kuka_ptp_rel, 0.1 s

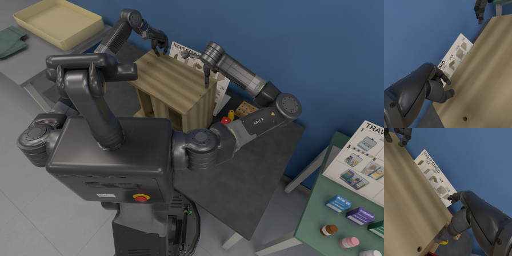R joints 77 60 -61 121 58 -93 63, 461 -262 373, 0 0 -100, 99 -16 0, 96, tips 15 -12 123, 24 105 124, 6 102 125, -10 40 66, -21 39 59. L joints 80 1 -45 49 65 -80 -24, 621 -30 372, 0 0 -100, -50 86 0, 5, tips 15 -33 125, 16 -62 126, 7 -44 74, -9 -40 66, -22 -39 59. Torso joints 346. Base. Camera -283 -210 1050, 56 2 -83, 3 -100 0

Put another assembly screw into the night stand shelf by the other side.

L: GRIP(5.4)
